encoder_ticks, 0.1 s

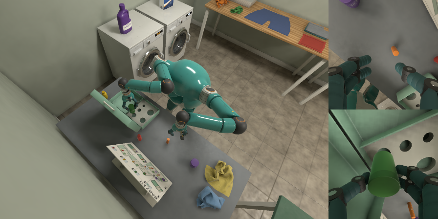R joints 153 -21 127 124 87 91 -47, 445 -192 930, 10 24 -97, -94 34 -1, 38, tips 0 -28 145, 12 28 146, -12 26 146. L joints 139 85 -90 119 -63 92 16, 418 227 1020, 0 0 -100, 71 -71 0, 41, tips 0 29 145, 12 -28 146, -12 -28 146. Torso joints 392. Base. Camera 792 367 1967, -42 -29 -86, -64 77 5
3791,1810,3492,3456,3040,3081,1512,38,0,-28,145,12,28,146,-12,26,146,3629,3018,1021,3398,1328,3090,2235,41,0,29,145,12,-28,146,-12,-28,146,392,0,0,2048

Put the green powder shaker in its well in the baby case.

3803,1794,3509,3454,3045,3076,1516,23,0,-12,140,12,16,143,-12,15,143,3630,3017,1021,3397,1328,3090,2235,41,0,29,145,12,-29,147,-12,-29,147,391,0,0,2048
